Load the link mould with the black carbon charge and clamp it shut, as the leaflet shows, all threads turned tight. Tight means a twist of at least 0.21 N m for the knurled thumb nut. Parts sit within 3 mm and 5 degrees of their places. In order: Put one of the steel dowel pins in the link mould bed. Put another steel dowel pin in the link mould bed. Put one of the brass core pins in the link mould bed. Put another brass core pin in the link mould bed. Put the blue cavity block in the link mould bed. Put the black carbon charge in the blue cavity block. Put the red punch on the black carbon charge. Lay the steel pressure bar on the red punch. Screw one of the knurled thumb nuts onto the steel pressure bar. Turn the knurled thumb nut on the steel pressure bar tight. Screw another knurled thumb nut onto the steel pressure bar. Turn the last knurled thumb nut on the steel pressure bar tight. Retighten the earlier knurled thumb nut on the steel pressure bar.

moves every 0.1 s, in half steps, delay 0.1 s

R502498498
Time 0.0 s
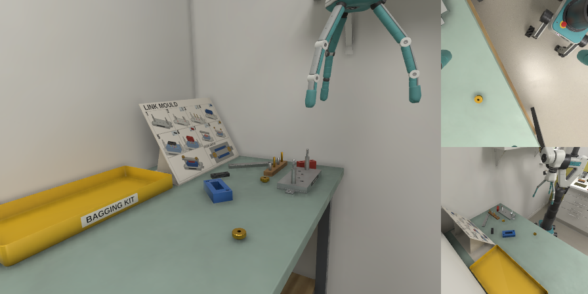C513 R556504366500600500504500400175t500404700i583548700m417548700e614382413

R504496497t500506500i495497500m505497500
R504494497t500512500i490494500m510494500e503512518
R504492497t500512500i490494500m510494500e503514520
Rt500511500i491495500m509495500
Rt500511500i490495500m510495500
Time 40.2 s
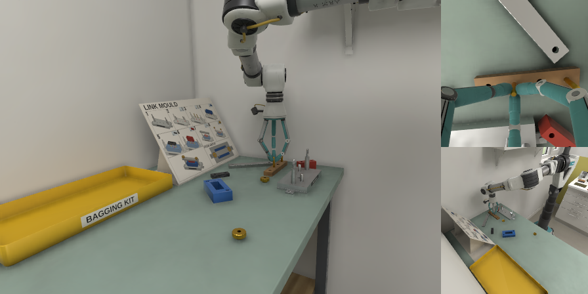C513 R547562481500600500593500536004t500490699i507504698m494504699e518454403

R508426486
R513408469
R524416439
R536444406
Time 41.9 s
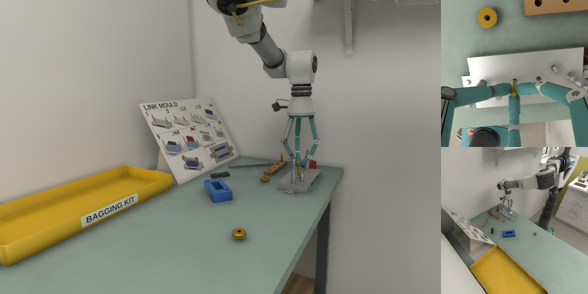C513 R560557448500600500593500537004t500490699i507504698m494503699e510449381

R504510499
R502512500
R504512499
R504512499
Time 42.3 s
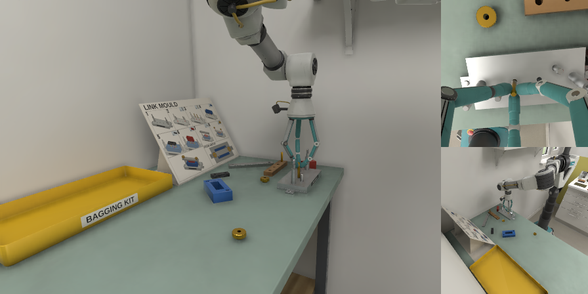C513 R560559448500600500593500537004t500490699i507504698m494503699e510450382

R504512501
R504512499i492496497m506497498
R504512499
R504508499
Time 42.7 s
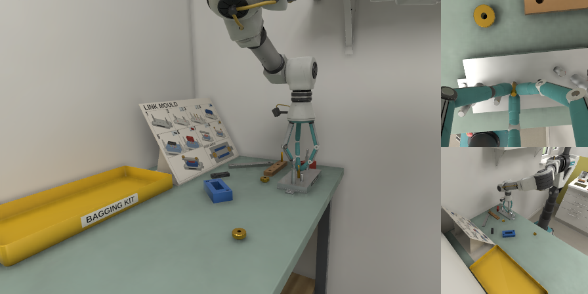C513 R560561448500600500593500537004t500490699i507504698m494503699e511451383

R504504499
hold
hold
Rt500503499i496497499m504498499
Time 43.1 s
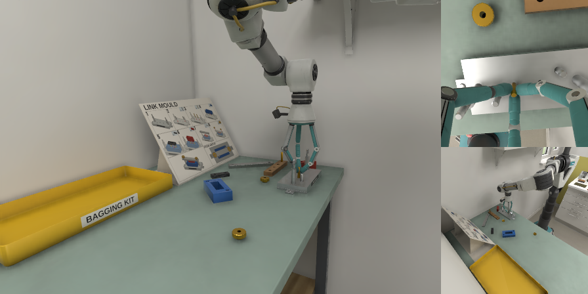C513 R560562448500600500593500537004t500491698i506504698m494504699e511451384

R502498500t500501500i499500500m501500500
Rt500499500i501500500m499500500
Rt500498500i501501500m498501500
Rt500497500i502501500m498501500
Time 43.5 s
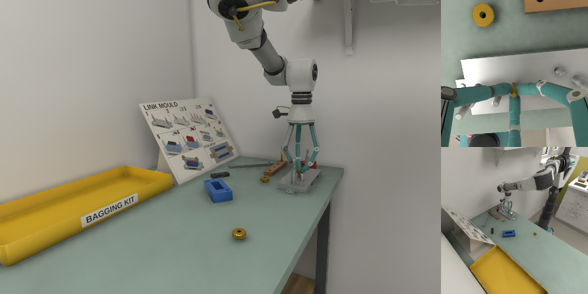C513 R560562448500600500593500537007t500489699i508505699m492505699e511451384

R504494499t500497500i502501500m498501500
R504476499t500493500i507504500m492504500
R502454502502496502500i507504500m492504500
R503434520507484503500t500495501i506503501
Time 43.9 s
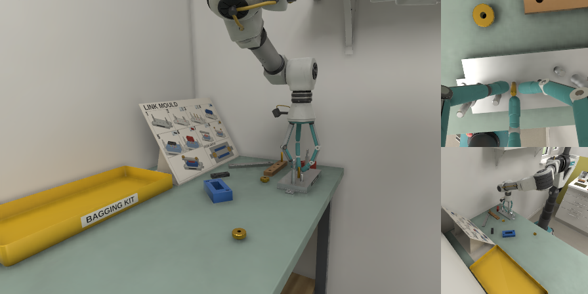C513 R560560448500600500593500537017t500484699i512508699m487507699e511451383

R503428542513470502500i503501501
R504444570517458503500m499501500
R504466591521448502500i501500500
R503490599525444502500
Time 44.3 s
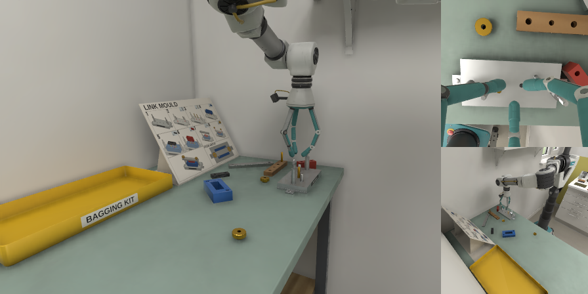C513 R560550456498600508584498554026t500480700i516510700m483510699e511449382

R504504601526442499500
R503510599528444497500
R504512601528444495500
R504512601528448495500
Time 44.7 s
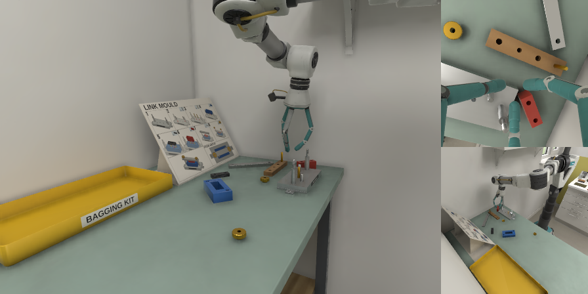C513 R560550475493598521561487578027t500480700i517510700m483510699e513452390

R505512597524456496500
R504508581519468495500
R503504560513478496500
R502502532
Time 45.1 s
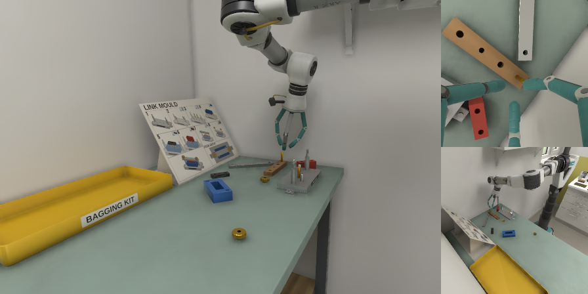C513 R559553492490594531539475589027t500480700i517510700m483510699e517455400

R502498514
hold
hold
hold
R499506506487500498500
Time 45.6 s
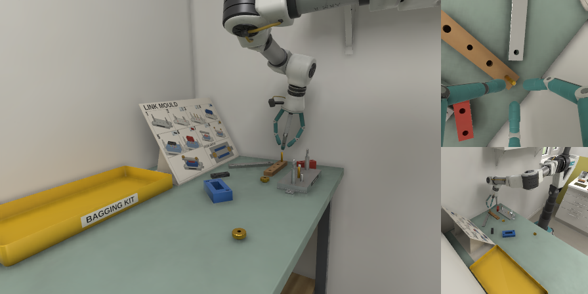C513 R559553495489594533536473589027t500480700i517510700m483510699e518456402

R496516513475500494500
R494526523457500487500
R492532526449500485500
R496534521457500485500
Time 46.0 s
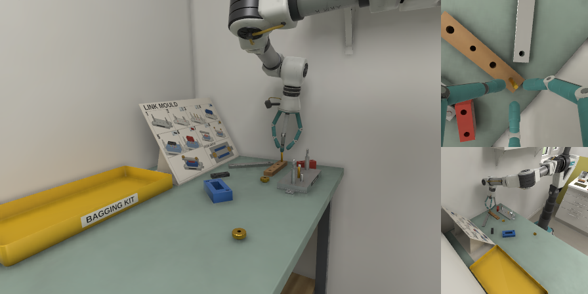C513 R559557497494598517535487593027t500480700i517510700m483510699e521456408

R498532513474500490500
R501520504489500496500
hold
hold
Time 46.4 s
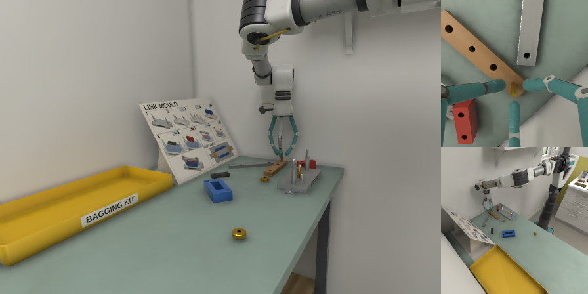C513 R558562498500600500535500594027t500480700i517510700m483510699e528458418

hold
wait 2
R499498496
R501498494
hold
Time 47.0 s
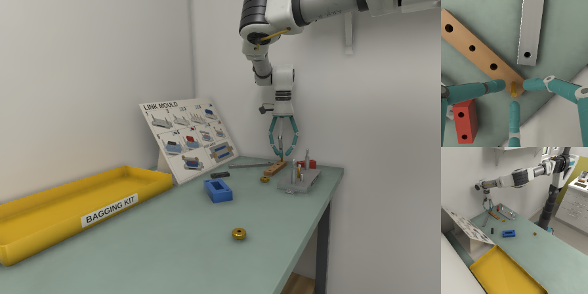C513 R558562498499600500535500594027t500480700i517510700m483510699e529458419

hold
hold
R502496500t500503500i498499500m502499500
R502496500498502498500t500509500i493496500m507496500
Rt500502499i498499499m502499499
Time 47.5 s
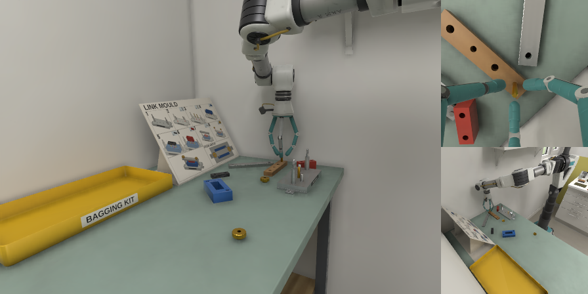C513 R558562498499600500535500594026t500481700i517510699m483510699e528458418

Rt500506498i492495498m507496498
R502498498t500504500i497498500m502499500
Rt500503501m502499501
Rt500502501i499499501m501499501
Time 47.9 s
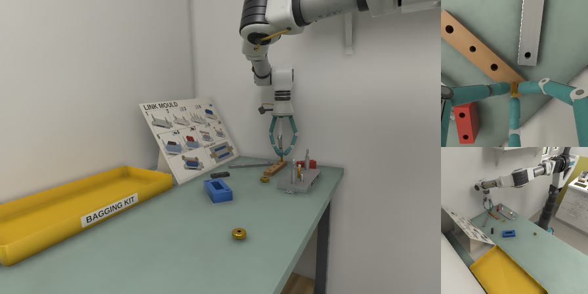C513 R558562498500600499535501594010t500489698i509505698m490506698e529458419

Ri499500500m501500500
Rt500506498i494496498m506497498
Rt500501500i499500500m501499500
Rt500502499i497498499m503498499
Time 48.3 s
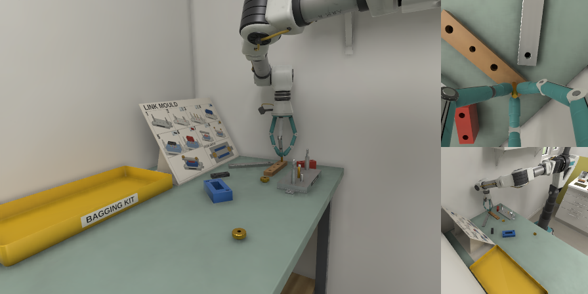C513 R558562498500600499535500594006t500491699i508505699m491506699e529458419

Rt500506498i492496497m507496497
hold
hold
R502480498
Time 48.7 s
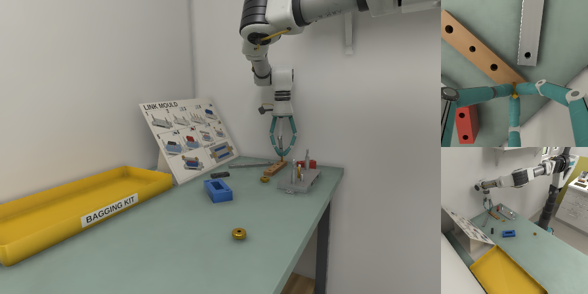C513 R558562498500600499535500594004t500492699i507504699m492505698e529458419

R501462496
R503432491500496500500
R505412481500492500500
R509404458500488500500
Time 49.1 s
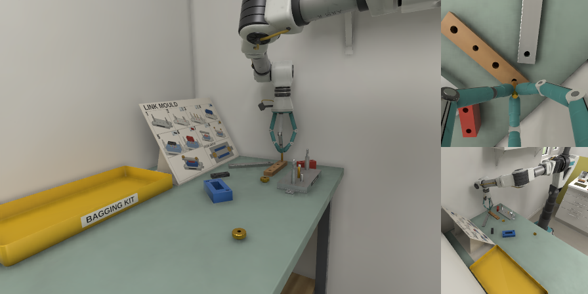C513 R558557498500600499535500594004t500493699i507504699m492505698e527457417

R512410431500486500500
R516432406500484500500
R519456389500482500500
R521480378498480500500
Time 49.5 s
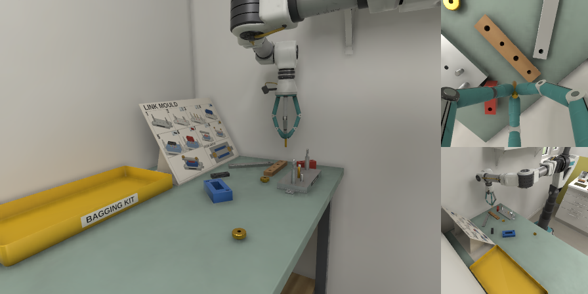C513 R560542488500600500527500596004t500493699i507504699m492505698e521456408

R523496376498480500500
R522518382498480500500
R518542395498482500500
R514564420498484498500
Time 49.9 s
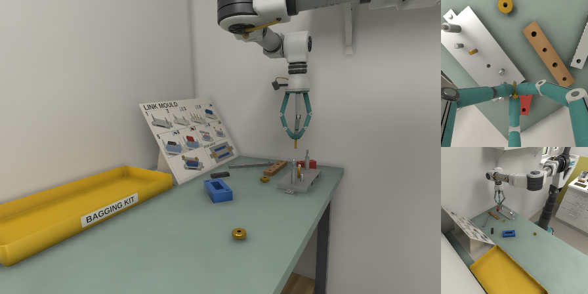C513 R563541467500600501516499599004t500493699i507504699m492505698e514455393

R511574449498488498500
R508568474
R505550491
R504528497
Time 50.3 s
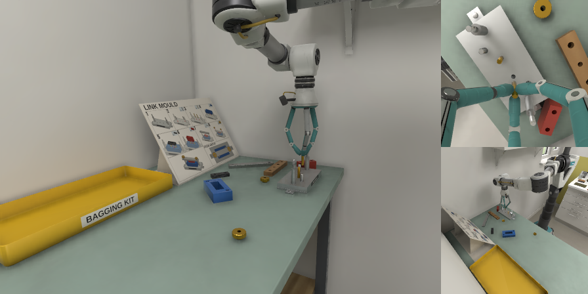C513 R565554456500600500507500600004t500493699i507504699m492505698e512457389

R502510500
hold
hold
hold
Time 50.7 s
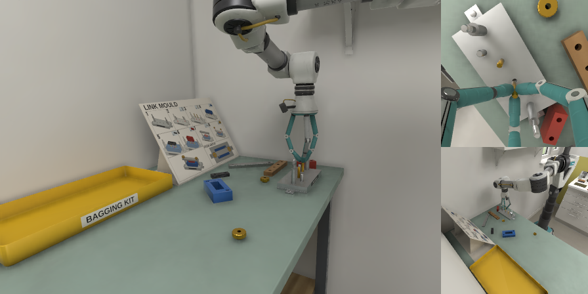C513 R565557456500600499507501600004t500493699i507504699m492505698e512457389

hold
hold
R504498501
hold
R504498501t500504499i493495497m508497498
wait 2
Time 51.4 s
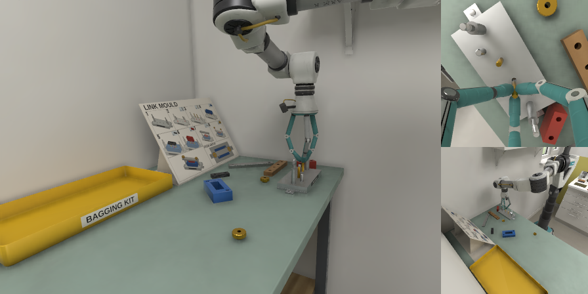C513 R565557456500600499507501600004t500492699i507504699m492505699e513457389

R502500500
R502504500
R502508498t500505498i491497497m506496497
R502510498
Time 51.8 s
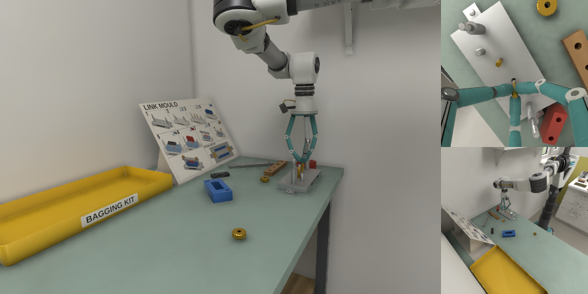C513 R565557456500600499507501600004t500492699i508503699m493505699e513457390

R502512498
R502512500
R502512500
R504512499
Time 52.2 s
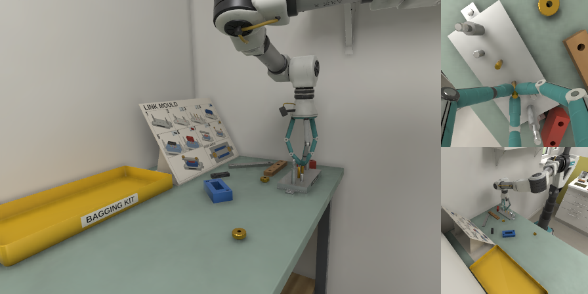C513 R565560456500600499507501600004t500493699i507504699m492505699e513457390

R504512497
R504512497
R502510498
hold
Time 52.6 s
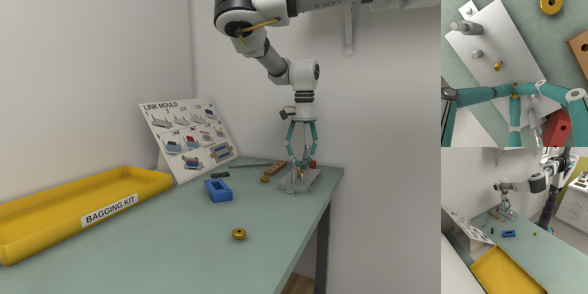C513 R565562456500600499507501600004t500493699i507504699m492505699e513458391

hold
hold
R502500500t500502500i496498499m503498499
R502498500t500499500i500500501m500500501
Ri501501500m499500500
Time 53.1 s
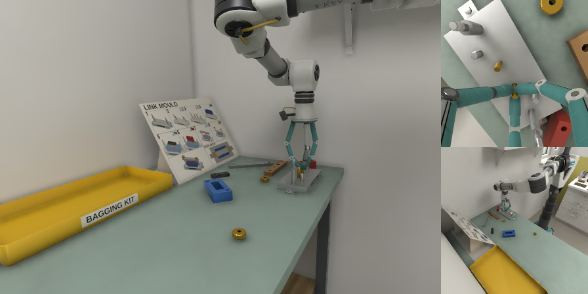C513 R565562456500600499507501600005t500492699i508504699m492506699e513458391

Rt500498500i501501500m499501500
Rt500498500i502501499m498501499
R502494500t500497500i502501500m498502500
R502476498t500491500i508505500m492504500
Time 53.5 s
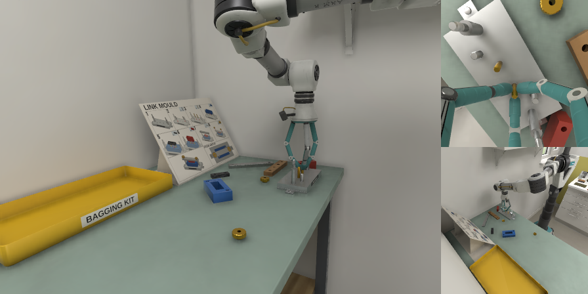C513 R565562456500600499507501600009t500490699i509505699m490506698e513458391

R497452496502504502500t500485501i513507501m487507501
R479430487503516504500t500482501i516509501m484509501
R455424477503528508500t500482500i516510500m483509500
R427440466506542511500t500482500i516510500m484509500
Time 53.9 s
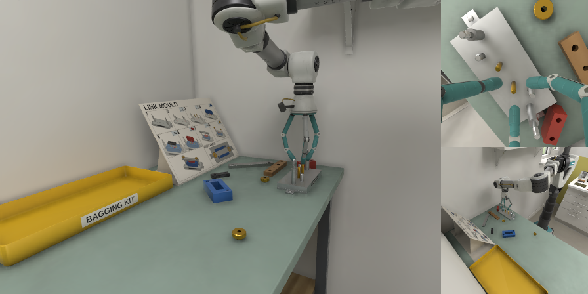C513 R563554455499600501513499599043t500472700i524513700m475515699e512456388

R408466460506550513500t500482500i516509500m484509500
R399490457505556515500t500483500i516509500m484509500
R397502457505558517500t500484500i515508500m485509500
R399506457503560520500m491505500
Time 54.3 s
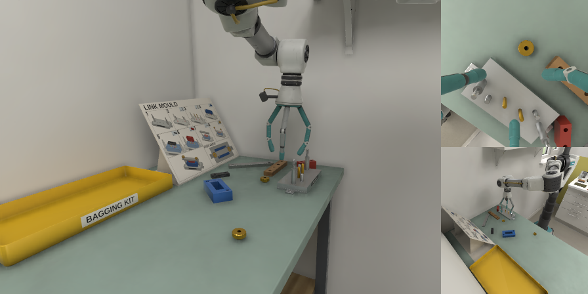C513 R544549448491599506546498589094t500447700i546526700m453527699e508450369

R401508459502560520500
R401508459502560522500
R401510459500560522500t500499500
R399510457498558523500
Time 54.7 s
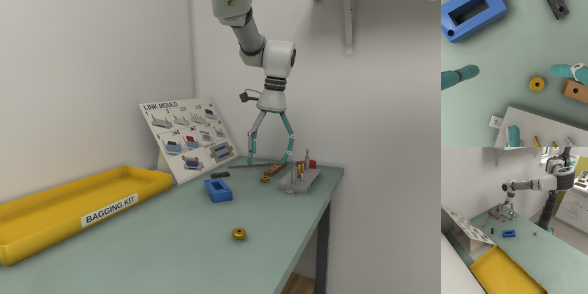C513 R528551442484598512571504570104t500442700i551529700m449529700e508446358

R397512457498556523500
R399518459498550521500
R406526462497544519500
R430534470496532513500
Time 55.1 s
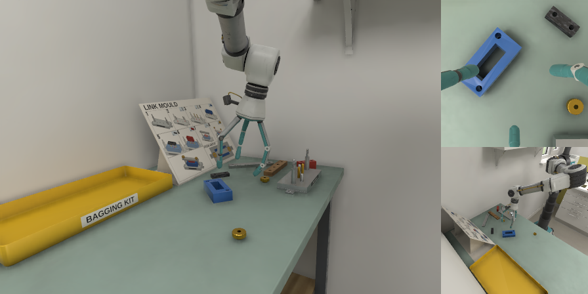C513 R509553435476596517589515543105t500441700i551529700m449529700e509442346

R456536481497522509500
R482526491
R495512497
R502502500500502502500
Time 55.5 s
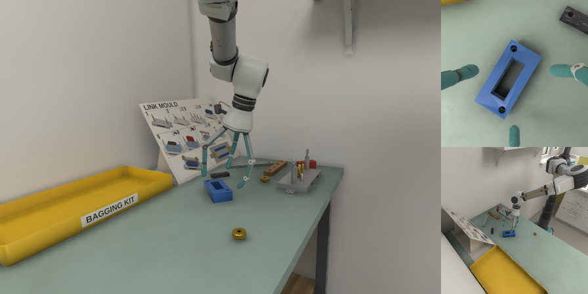C513 R501559431474595519593520531105t500441700i551529700m449529700e510443342

R504498499500500502500
hold
hold
R497506505492500491500t500503500i498499500m502499500
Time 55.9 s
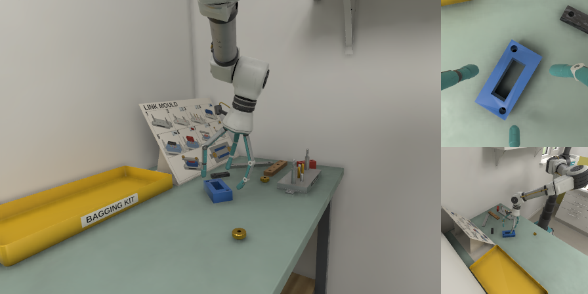C513 R501559431473594519593520531105t500441700i551529700m449529700e510443342

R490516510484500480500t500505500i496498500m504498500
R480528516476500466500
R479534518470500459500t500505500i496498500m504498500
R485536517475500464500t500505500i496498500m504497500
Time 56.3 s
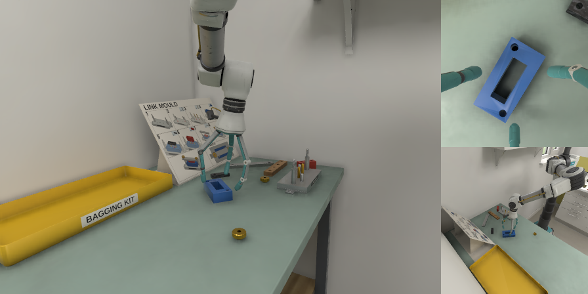C513 R499563432486599509595511530096t500446700i547527700m452528700e509445346

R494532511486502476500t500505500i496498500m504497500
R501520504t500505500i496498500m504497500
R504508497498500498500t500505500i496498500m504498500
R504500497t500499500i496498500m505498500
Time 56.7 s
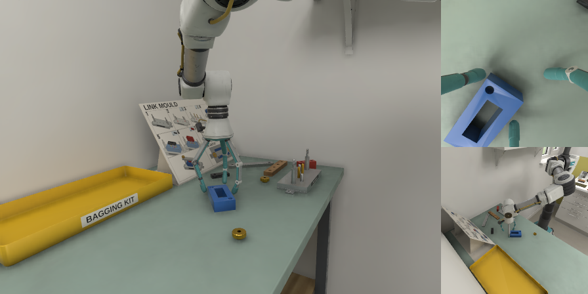C513 R498569434500600500596500529085t500452700i543525700m457524700e508454354

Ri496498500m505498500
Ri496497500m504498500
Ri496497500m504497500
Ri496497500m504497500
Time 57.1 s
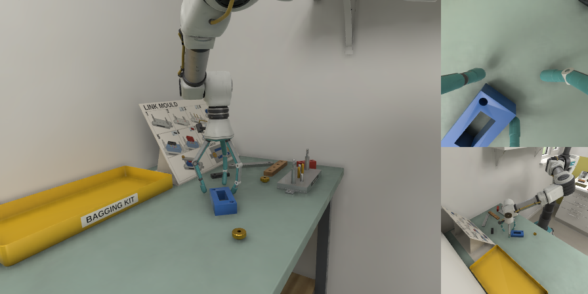C513 R498569433500600500596500529079t500450700i538522700m462522700e508454354

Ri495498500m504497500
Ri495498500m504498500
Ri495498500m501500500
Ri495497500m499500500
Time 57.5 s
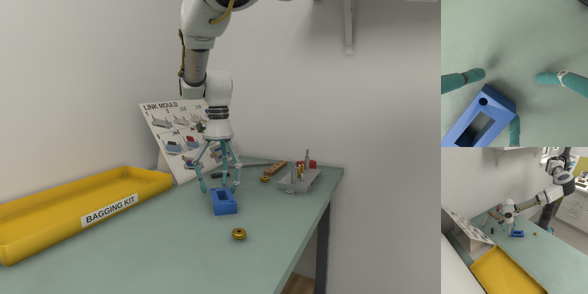C513 R498569433500600500596500529072t500450700i533519700m466520700e508454354

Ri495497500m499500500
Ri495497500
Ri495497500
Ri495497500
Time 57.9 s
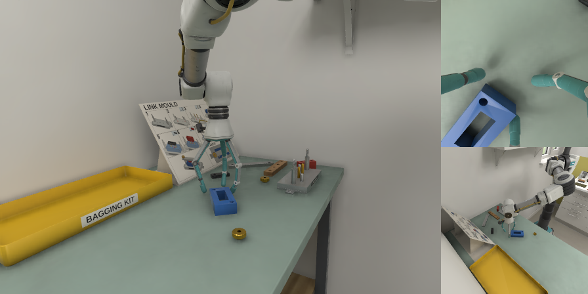C513 R498569433500600500596500529068t500450700i527516700m465521700e508454354

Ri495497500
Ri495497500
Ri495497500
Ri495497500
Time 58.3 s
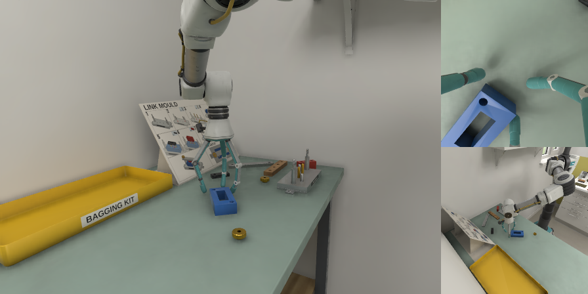C513 R498569433500600500596500529063t500450700i520512700m465521700e508454354

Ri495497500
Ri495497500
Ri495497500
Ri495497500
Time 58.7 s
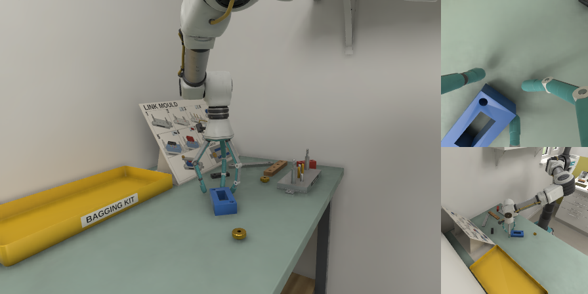C513 R498569433500600500596500529058t500450700i514509700m465521700e508454354

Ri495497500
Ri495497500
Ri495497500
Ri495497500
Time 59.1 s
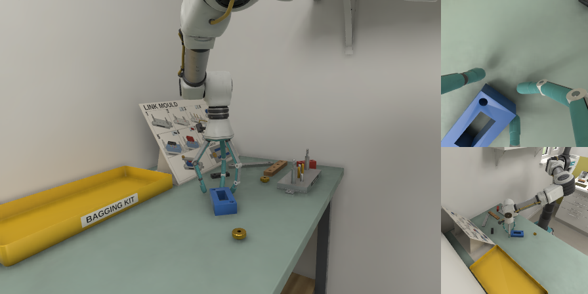C513 R498569433500600500596500529053t500450700i508505700m465521700e508454354

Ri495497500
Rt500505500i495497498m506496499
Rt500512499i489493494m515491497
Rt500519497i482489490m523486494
